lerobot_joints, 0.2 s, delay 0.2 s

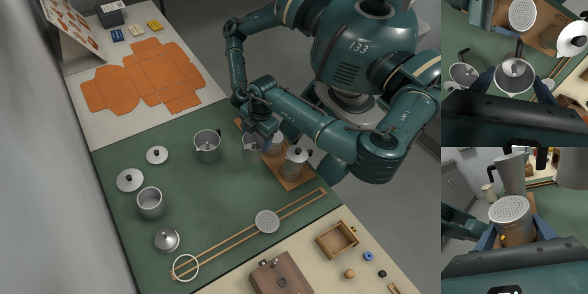R joints 33 49 -77 113 -63 31 -83, 284 2 821, -11 93 -34, 99 12 0, 73. L joints 100 22 -101 107 97 -81 95, 393 34 952, 0 0 -100, -19 98 0, 79. Torso joints 382. Base. Camera 750 447 1674, -28 -50 -82, -87 49 0
{"right_j1.pos": 33.3, "right_j2.pos": 48.7, "right_j3.pos": -76.8, "right_j4.pos": 113.0, "right_j5.pos": -62.7, "right_j6.pos": 30.5, "right_j7.pos": -82.7, "right_grip.pos": 67, "left_j1.pos": 100.4, "left_j2.pos": 21.8, "left_j3.pos": -100.8, "left_j4.pos": 107.1, "left_j5.pos": 97.2, "left_j6.pos": -80.7, "left_j7.pos": 95.0, "left_grip.pos": 72, "t1.pos": 381.6, "forward.pos": 0.0, "left.pos": 0.0, "turn_left.pos": 0.0}

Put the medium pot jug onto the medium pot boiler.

{"right_j1.pos": 33.1, "right_j2.pos": 48.6, "right_j3.pos": -76.8, "right_j4.pos": 112.7, "right_j5.pos": -62.6, "right_j6.pos": 30.6, "right_j7.pos": -83.0, "right_grip.pos": 58, "left_j1.pos": 102.4, "left_j2.pos": 20.5, "left_j3.pos": -99.8, "left_j4.pos": 115.4, "left_j5.pos": 98.4, "left_j6.pos": -80.1, "left_j7.pos": 107.4, "left_grip.pos": 63, "t1.pos": 383.2, "forward.pos": 0.0, "left.pos": 0.1, "turn_left.pos": 0.0}
